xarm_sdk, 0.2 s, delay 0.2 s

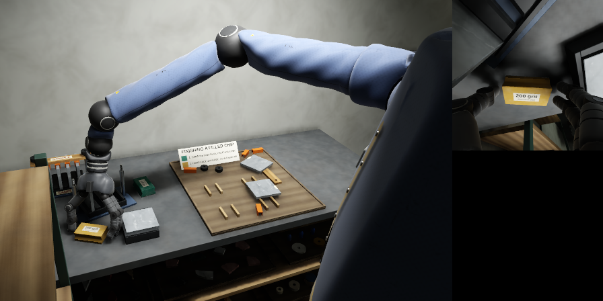R 873 -15 878, -14 36 -92, -93 -37 0, 108, tips 0 -66 176, 15 66 179, -15 63 178. Camera 97 611 1654, 41 -78 -46, -87 -49 5
arm.set_servo_cartesian([872.9, -15.3, 878.5, 180.0, 22.8, -68.2])
arm.set_gripper_position(601)
arm.move_thumb(0.0, -66.0, 176.4)
arm.move_index(15.2, 65.5, 178.5)
arm.move_middle(-15.2, 62.7, 178.1)

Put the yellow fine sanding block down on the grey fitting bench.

arm.set_servo_cartesian([871.5, -20.7, 888.5, 180.4, 22.9, -68.2])
arm.set_gripper_position(622)
arm.move_thumb(0.0, -64.9, 176.5)
arm.move_index(15.2, 74.5, 176.3)
arm.move_middle(-15.2, 63.2, 178.0)
